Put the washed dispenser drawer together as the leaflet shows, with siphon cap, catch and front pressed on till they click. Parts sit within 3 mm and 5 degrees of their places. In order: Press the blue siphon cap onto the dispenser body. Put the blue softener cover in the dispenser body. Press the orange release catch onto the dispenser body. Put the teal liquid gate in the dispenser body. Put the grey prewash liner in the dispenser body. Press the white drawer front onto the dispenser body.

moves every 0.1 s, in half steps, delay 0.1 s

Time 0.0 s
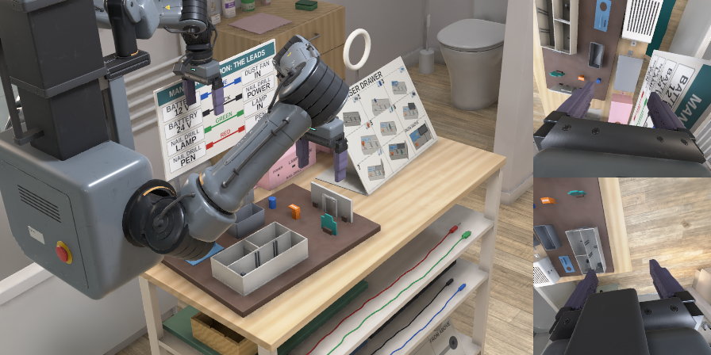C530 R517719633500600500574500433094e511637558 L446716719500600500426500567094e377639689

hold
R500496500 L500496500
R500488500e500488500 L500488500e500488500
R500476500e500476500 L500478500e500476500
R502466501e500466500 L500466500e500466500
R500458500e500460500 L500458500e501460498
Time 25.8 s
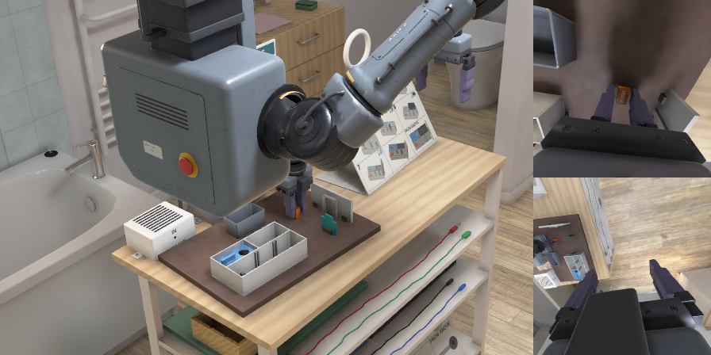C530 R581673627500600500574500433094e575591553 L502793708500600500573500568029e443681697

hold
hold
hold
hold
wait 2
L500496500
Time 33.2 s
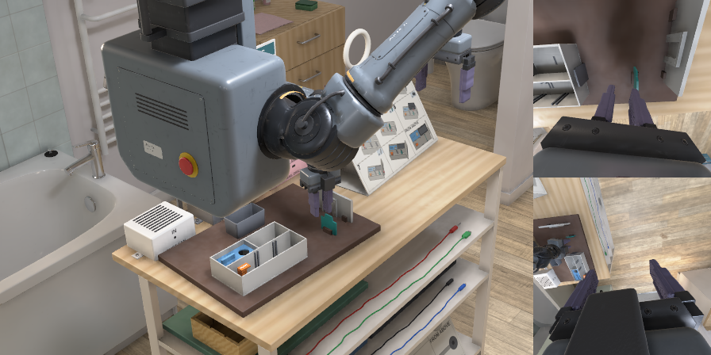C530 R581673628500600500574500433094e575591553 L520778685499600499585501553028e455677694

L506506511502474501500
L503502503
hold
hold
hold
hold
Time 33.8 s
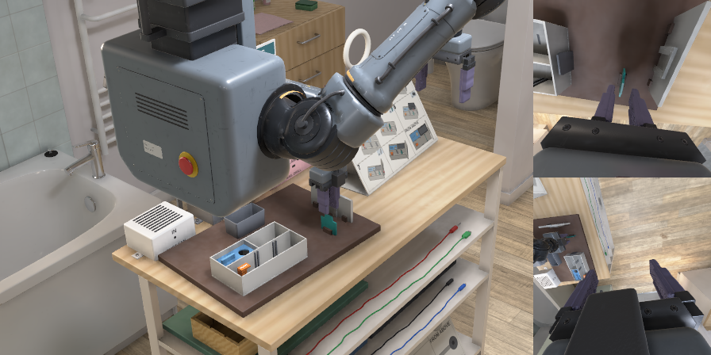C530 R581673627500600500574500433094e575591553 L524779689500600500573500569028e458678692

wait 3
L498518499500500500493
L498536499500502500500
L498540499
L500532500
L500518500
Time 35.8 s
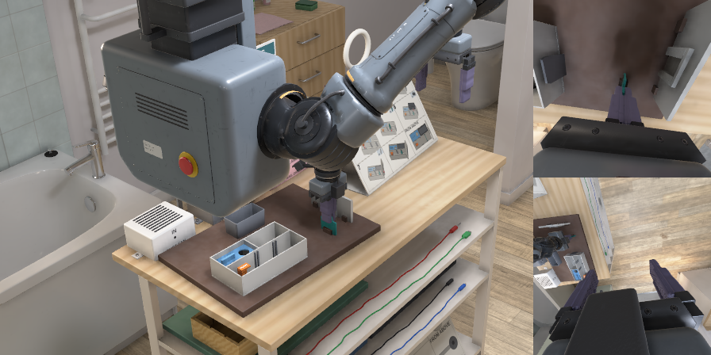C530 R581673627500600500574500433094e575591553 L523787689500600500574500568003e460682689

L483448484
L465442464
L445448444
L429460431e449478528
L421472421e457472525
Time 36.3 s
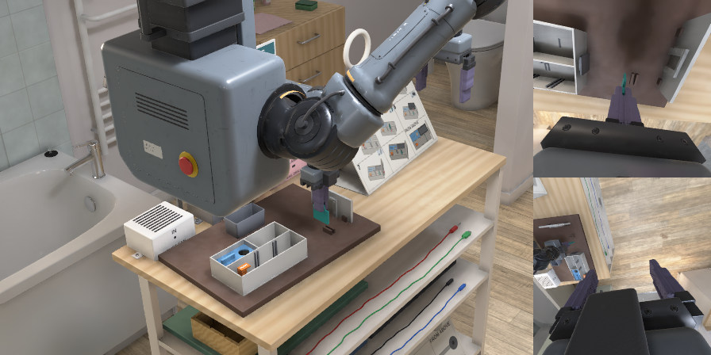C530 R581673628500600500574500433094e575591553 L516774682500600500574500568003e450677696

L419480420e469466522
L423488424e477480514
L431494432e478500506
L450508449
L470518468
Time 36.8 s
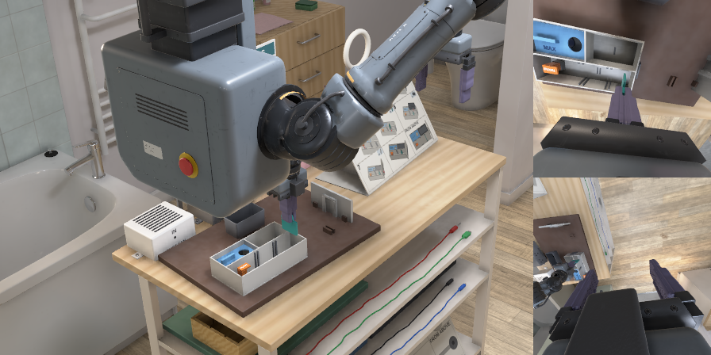C530 R580673627500600500574500433094e575591553 L495768661500600500574500568003e441672701

L487514486
hold
hold
L500500500
L500502500
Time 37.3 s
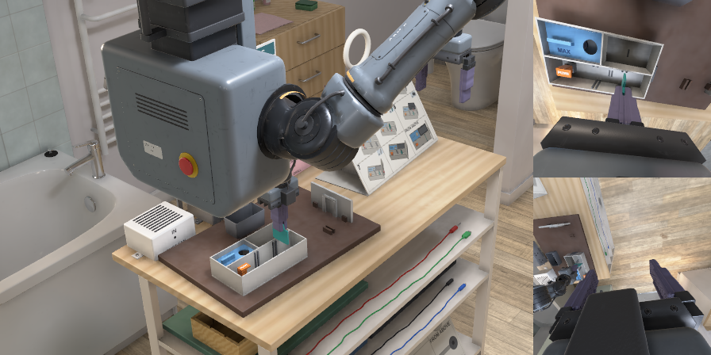C530 R581673627500600500574500433094e575591553 L491771657500600500574500568003e440674700

L500510500
L500522500
L500530500
L500536500
L502542501500498500500
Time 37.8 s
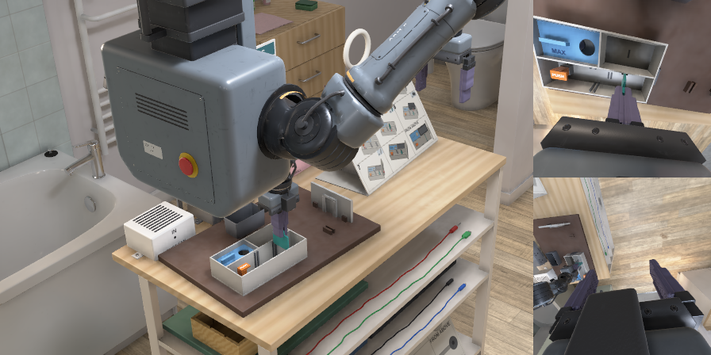C530 R581673627500600500574500433094e575591553 L491776657499600500573501568003e440676699

L500546500
L500540500
L500530500
L500516500
hold
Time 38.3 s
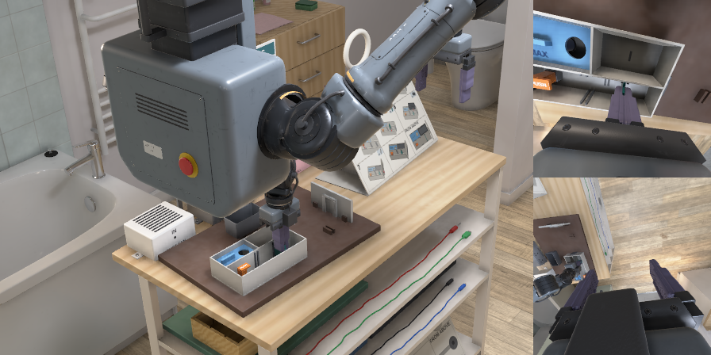C530 R581673627500600500574500433094e575591553 L492787657499600500573501568003e440682697

hold
L500500500500500500527
hold
hold
hold
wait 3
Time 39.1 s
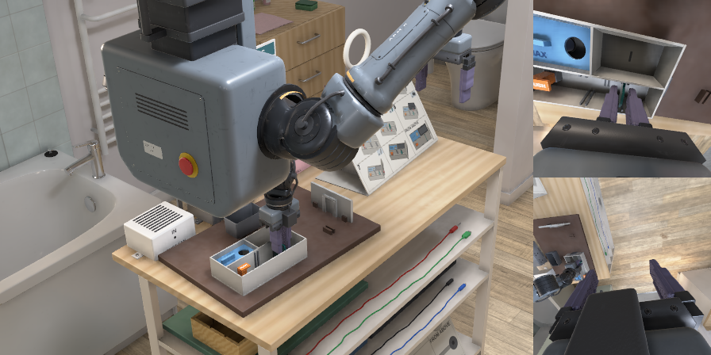C530 R581673627500600500574500433094e575591553 L491787657499600500573501568026e440683697

hold
L500490500
L500474500e503482508
L490466518
L475468544
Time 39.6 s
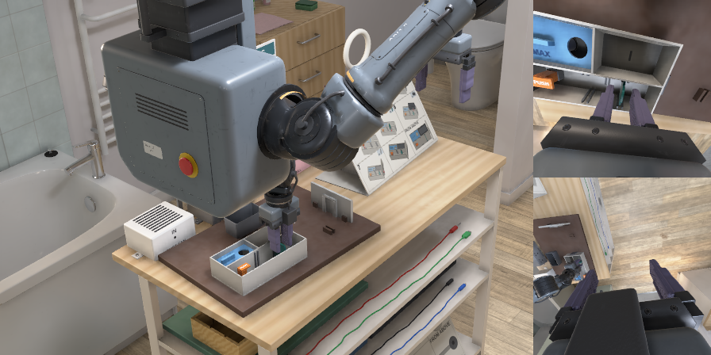C530 R580673627500600500574500433094e575591553 L491784657500600500573500568030e440681698

L458478569
L448488587
L443494593
L443496598e422466510
L446500592e432468506
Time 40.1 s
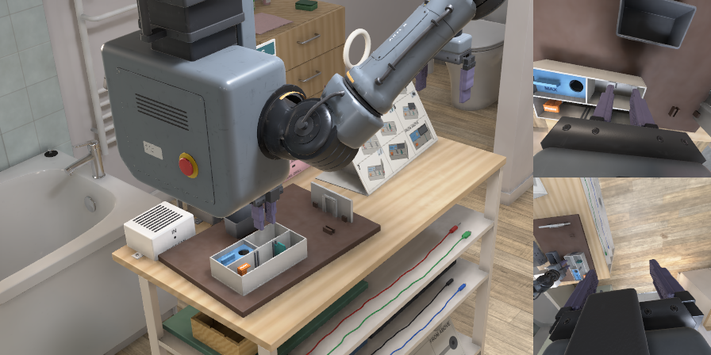C530 R580673627500600500574500433094e575591553 L480779676499600500573501568030e422673703

L450502583
L459506567500502500500
L473508549
L484508528
hold
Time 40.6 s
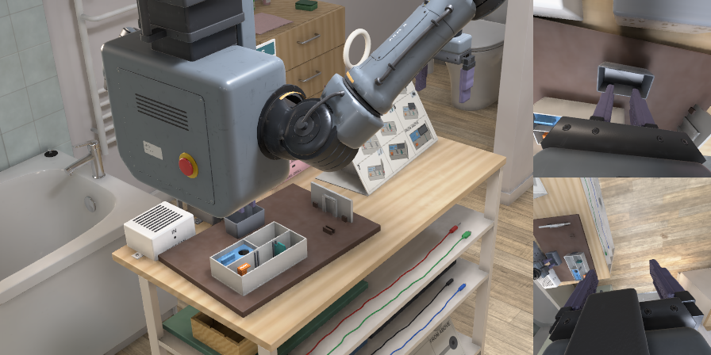C530 R580673628500600500574500433094e575591553 L468779697500600500574501568030e408667703

L499502502
hold
hold
L501520498501500498536
L501540498
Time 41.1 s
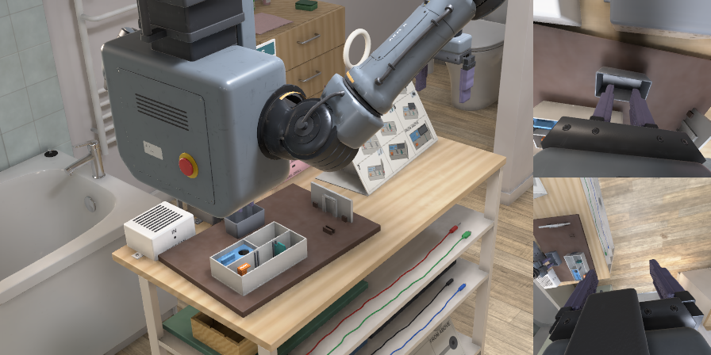C530 R581673628500600500574500433094e575591553 L467781698500600500574500568030e407667703

L500544500
L502536501
L500520500
hold
hold
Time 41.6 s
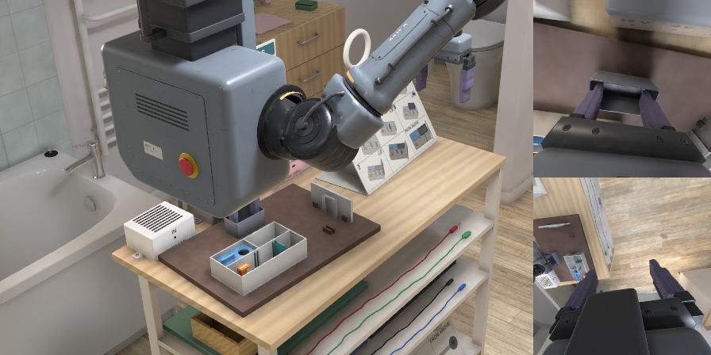C530 R581673627500600500574500433094e575591553 L467790698500600500574500568066e410672702

hold
hold
hold
L500500500500500500514
hold
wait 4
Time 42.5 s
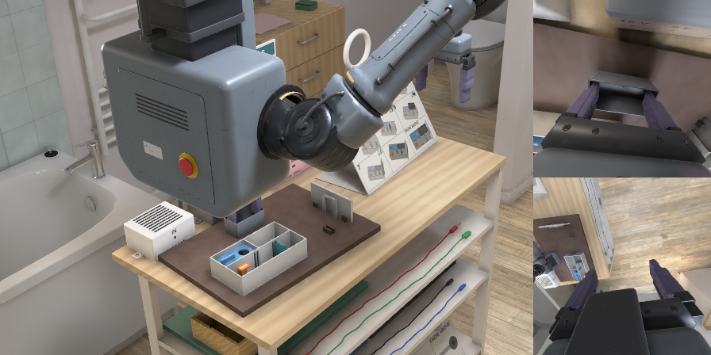C530 R581673627500600500574500433094e575591553 L467789698500600500574500568077e410672702

L502490501
L503472499
L507450488e493472506
L515432469
L529430443
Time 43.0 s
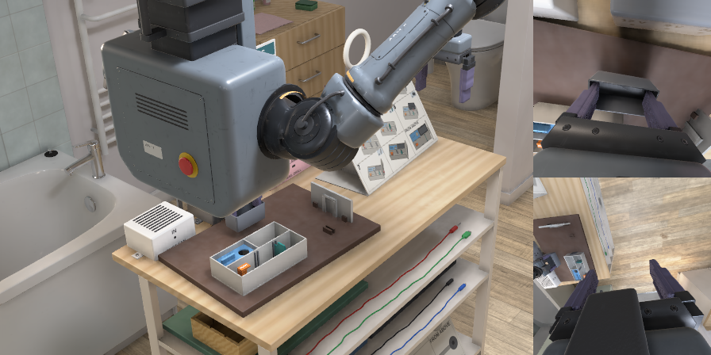C530 R580673627500600500574500433094e575591553 L468781696500600500574500568077e409669703

L541446418
L549466405
L548482407e571512502
L536498424
L525512452
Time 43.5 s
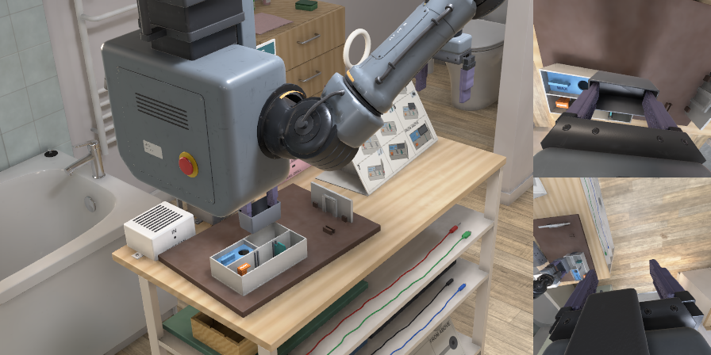C530 R581673627500600500574500433094e575591553 L480770673501600500574499568077e419668704

L514516473
L505510489
hold
L499500502500498500500
hold
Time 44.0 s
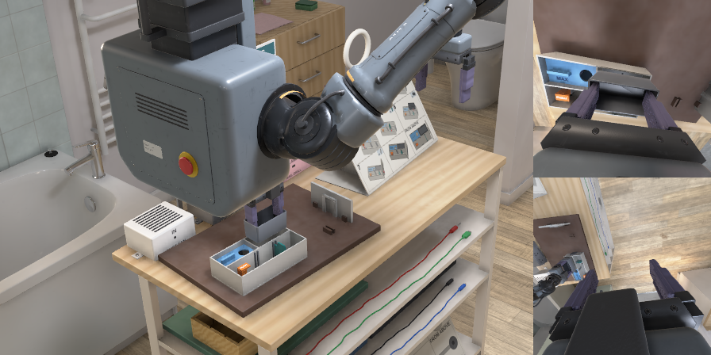C530 R580673627500600500574500433094e575591553 L482773668500600500573500568077e426671703

hold
L500510500
L501522503498502499500
L499530502
L500536500
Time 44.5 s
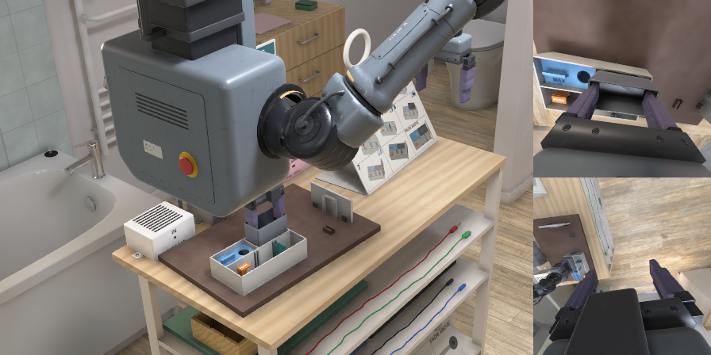C530 R581673627500600500574500433094e575591553 L482776669500600499573500568077e426672703

L501542498
L501546498
L499538502
L499528502
L500514500
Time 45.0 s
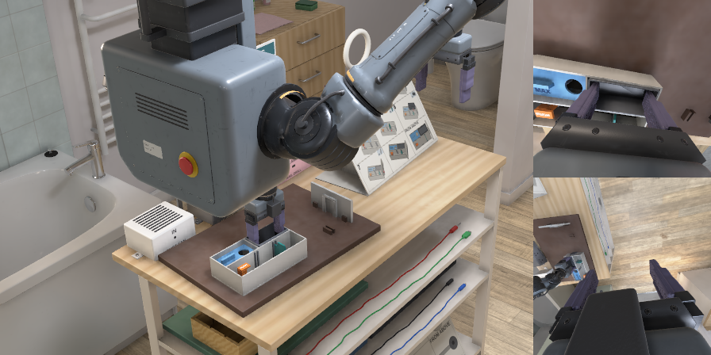C530 R581673627500600500574500433094e575591553 L482787669500600499573500568077e427678701

hold
L500502500
hold
L500500500500500500490
L498500499500500500490
L500500500500500500490
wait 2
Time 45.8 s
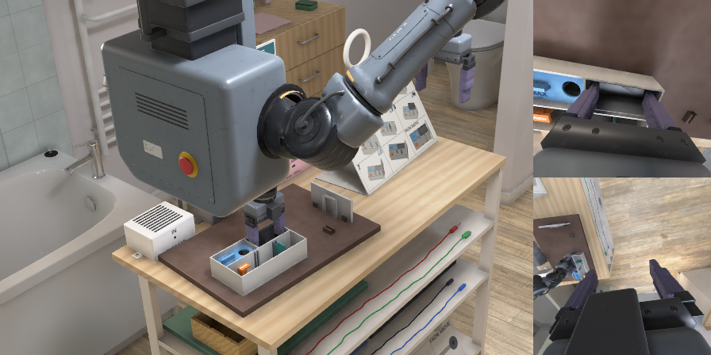C530 R580673627500600500574500433094e575591553 L482788669501600500573500568073e427679700

L500500500500500500495
hold
hold
L500498500e503494503
L500480500e500486506
L504460502e496478509
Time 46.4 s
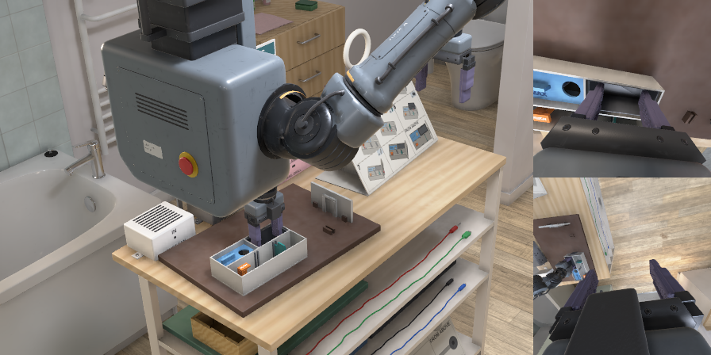C530 R581673627500600500574500433094e575591553 L482788669501600500573500568062e428679700

L519452521e504470510
L541454541
L567466563
L582476578
L586480584
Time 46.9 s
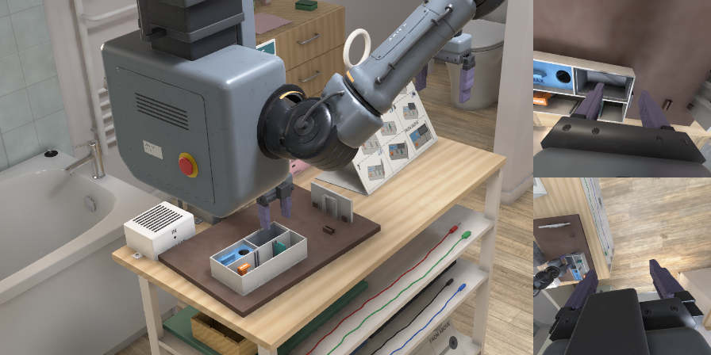C530 R580673627500600500574500433094e575591553 L491777677501600500573500568062e431672702

L587482587e567482491
L588482585e575482486
L588482585e583486479
L581486580
L572492572502500501500
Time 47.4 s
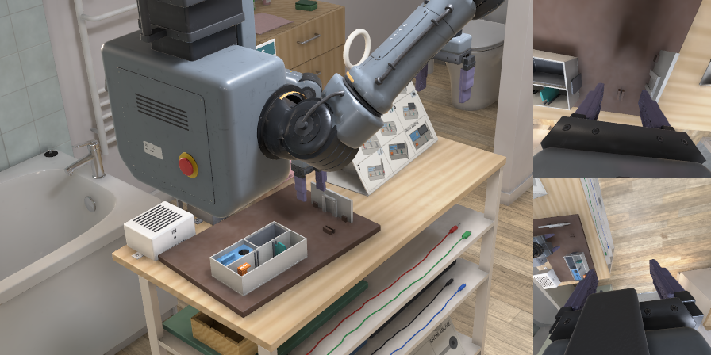C530 R581673627500600500574500433094e575591553 L515772701500600499574500568062e450668699

L550508551
L527524529
L508522512
hold
hold
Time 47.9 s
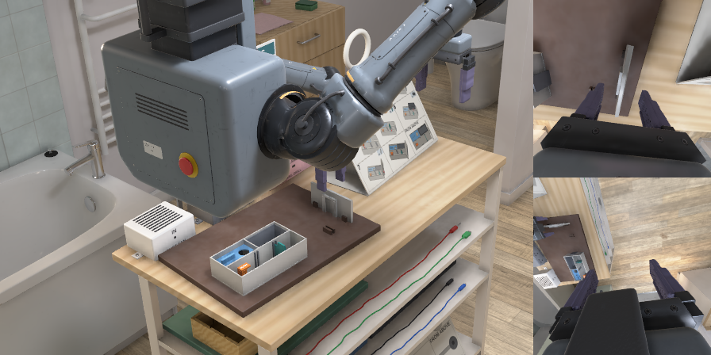C530 R580673627500600500574500433094e575591553 L527774712500600499574500568062e466670690

hold
L500516500500500500464
L500530500
L499534497
L500528500
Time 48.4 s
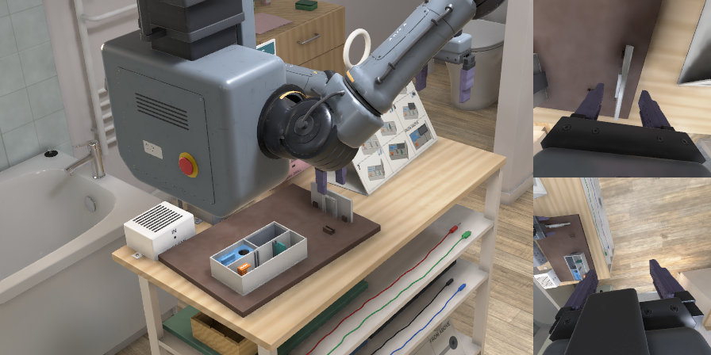C530 R581673627500600500574500433094e575591553 L527778713500600500574500568062e467672689

L500516500
hold
L499500502
hold
L500500500
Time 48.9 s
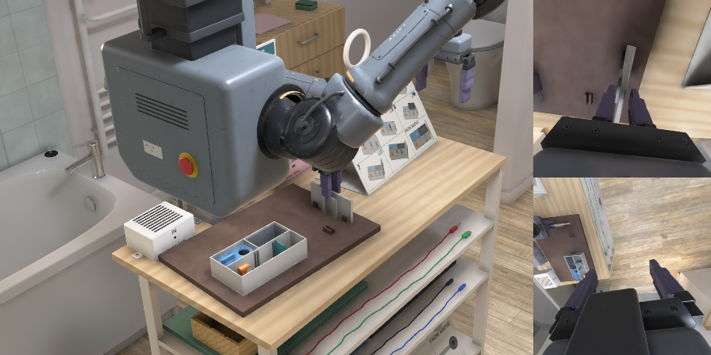C530 R581673627500600500574500433094e575591553 L527782713500600500574500568026e468675687

hold
hold
L500500500500500500474
hold
hold
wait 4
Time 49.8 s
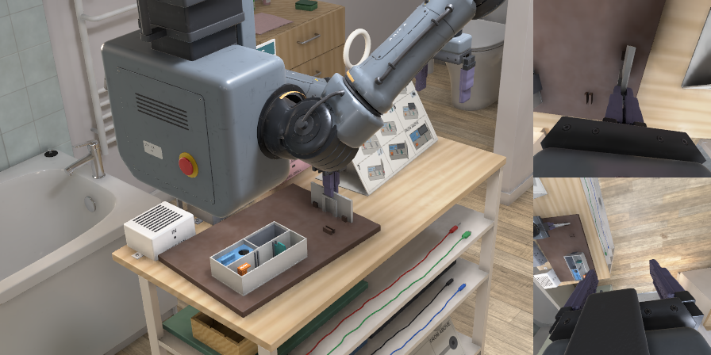C530 R581673627500600500574500433094e575591553 L527782713500600500574500568008e469675687

hold
L500490500
L500474500
L489460489
L474458465
L456462440
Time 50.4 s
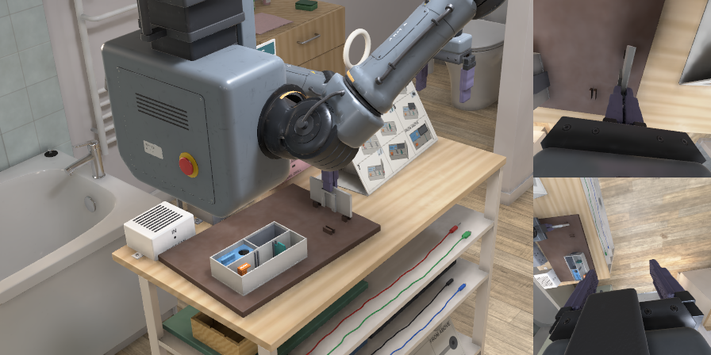C530 R581673628500600500574500433094e575591553 L525775710500600500574500568008e465672691

L445466420e428476541
L438470411
L436474410
L439480413
L443484419
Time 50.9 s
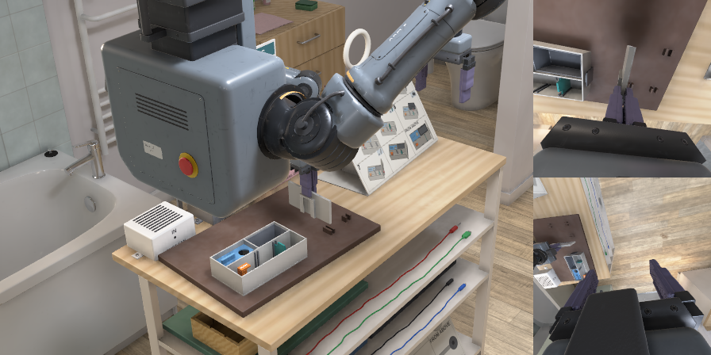C530 R580673627500600500574500433094e575591553 L509767688500600501573499568008e446667701

L453490432
L468498452
L481502473
hold
L498500499
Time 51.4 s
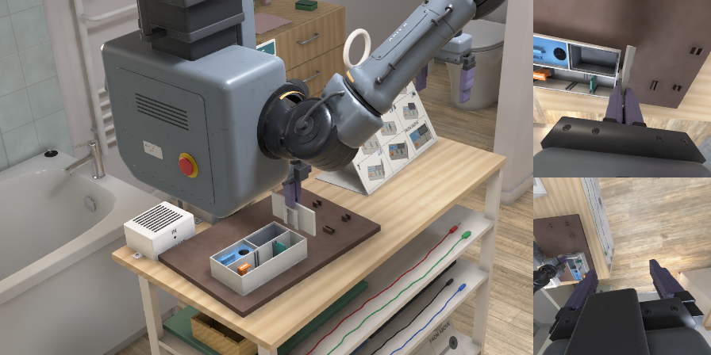C530 R581673627500600500574500433094e575591553 L500765674500600500574500568008e439668702

L500500500
hold
L500506500500498500500
L502516501
L502524501
L500530500
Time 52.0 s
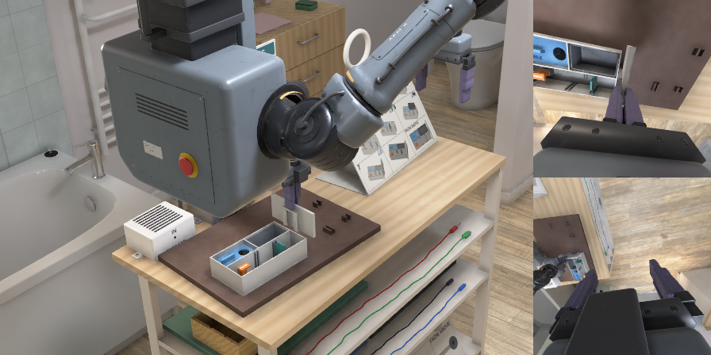C530 R580673627500600500574500433094e575591553 L500767675500600500573500568008e439669702

L498536499e502512496
L498544499e505516493
L500546500e503522493
L500540500e503520493
L500532500
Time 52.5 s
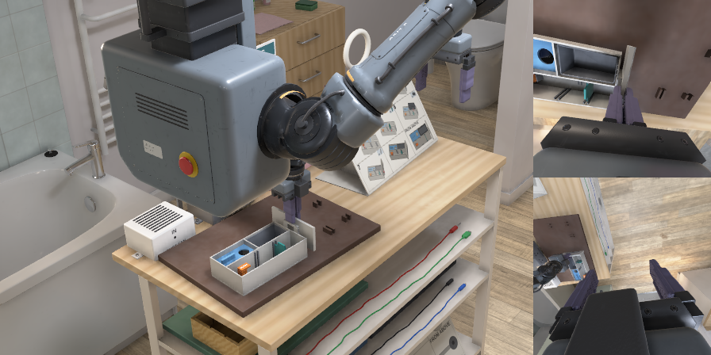C530 R581673627500600500574500433094e575591553 L500778674500600500573500568008e440674700

L500528500
L500520500
L498520499
L498514499501500498500
L498502499
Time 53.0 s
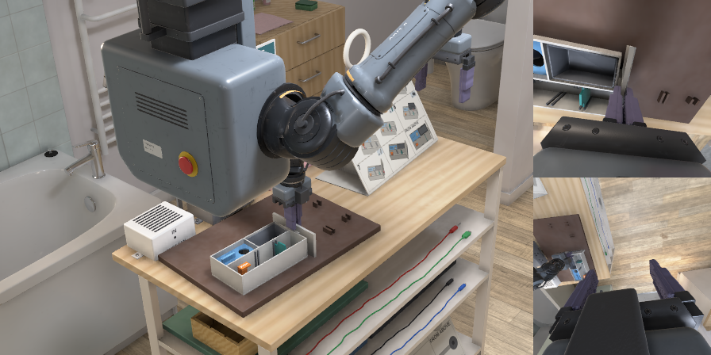C530 R580673628500600500574500433094e575591553 L500782675500600500573500568008e441676699

L498496499
hold
L500496500
hold
hold
L500498500497500501532
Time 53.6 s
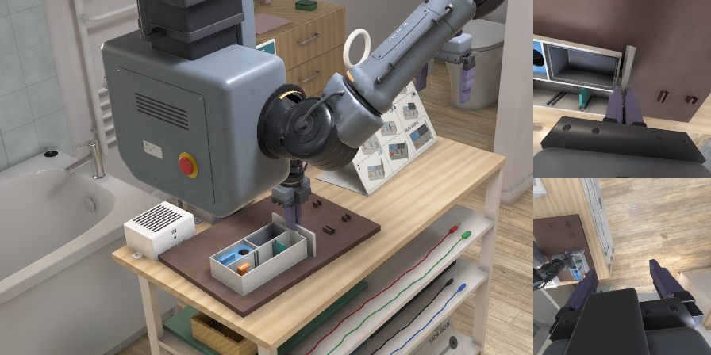C530 R581673627500600500574500433094e575591553 L500782674501600500573499568008e440676700

hold
L500498500500500500500
hold
hold
hold
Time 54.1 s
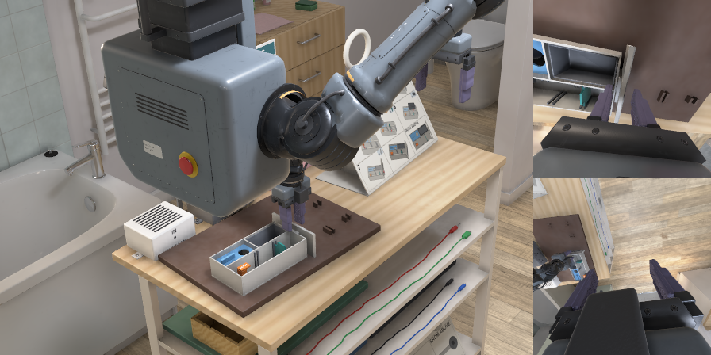C530 R581673627500600500574500433094e575591553 L500781674501600500573500568040e440676700

L500492500
L500476500
L498456499
L494440498
L483428493
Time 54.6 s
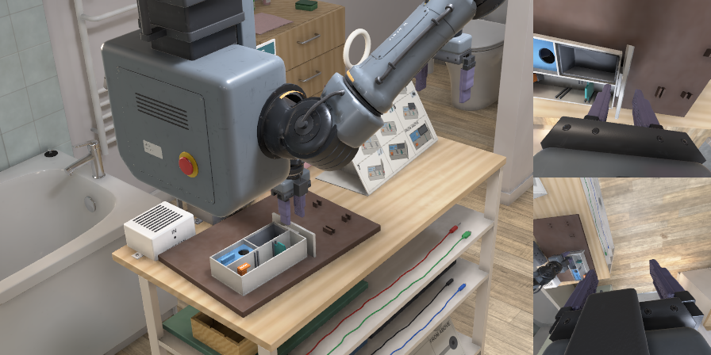C530 R581673627500600500574500433094e575591553 L499774674501600500573500568040e439673701

L468424484e473456517
L452434475e475440518
L443448471e470446515
L448462474e474456511
L459476478e482470506
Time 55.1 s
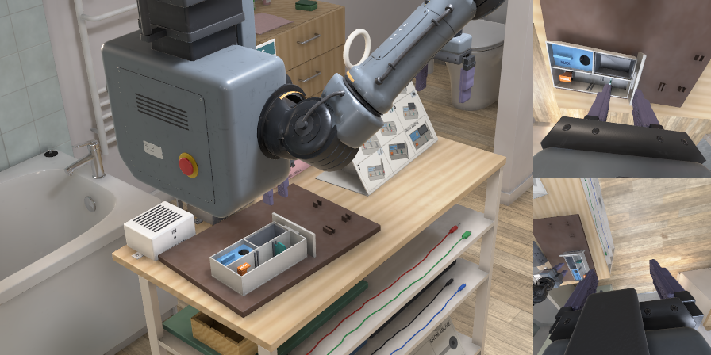C530 R581673627500600500574500433094e575591553 L488756669501600500573499568040e432661705

L477486488e488484503
L489494495e496494500
hold
hold
hold
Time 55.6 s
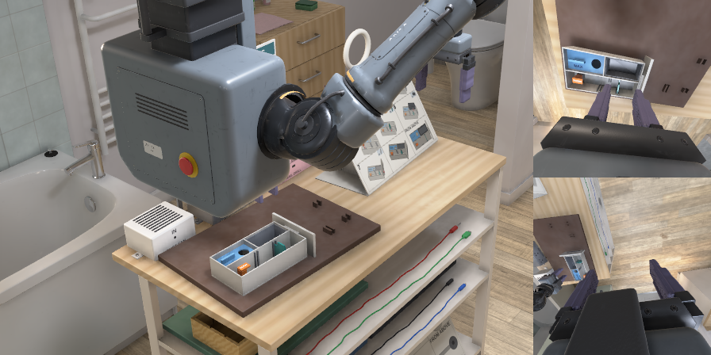C530 R581673627500600500574500433094e575591553 L483754666501600500573500568040e429656706

hold
hold
hold
hold
hold
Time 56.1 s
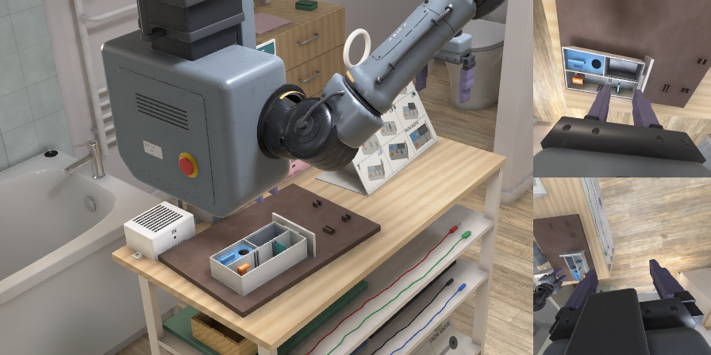C530 R581673627500600500574500433094e575591553 L483754666500600500573500568040e429656706

done
